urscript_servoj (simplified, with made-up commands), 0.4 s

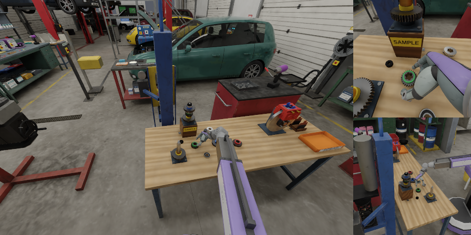R joints 3 79 149 37 -59 -7, 732 103 73, -22 55 -80, 97 8 -21, 39, tips 15 7 122, 15 87 122, 7 36 87, -8 31 79, -18 32 70. Torso joints 650. Camera 41 182 861, 77 10 -63, 12 -99 0
servoj([0.0488, 1.3792, 0.149, 0.6462, -1.0217, -0.1137])
rq_move(147)
set_thumb([0.015, 0.007, 0.122])
set_index([0.015, 0.087, 0.122])
set_middle([0.007, 0.036, 0.087])
set_ring([-0.008, 0.031, 0.079])
set_little([-0.018, 0.032, 0.070])
set_torso([0.650])

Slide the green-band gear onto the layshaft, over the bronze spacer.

servoj([0.0315, 1.3501, 0.165, 0.6524, -0.9880, -0.1187])
set_middle([0.007, 0.036, 0.086])
set_ring([-0.008, 0.031, 0.077])
set_little([-0.018, 0.032, 0.071])
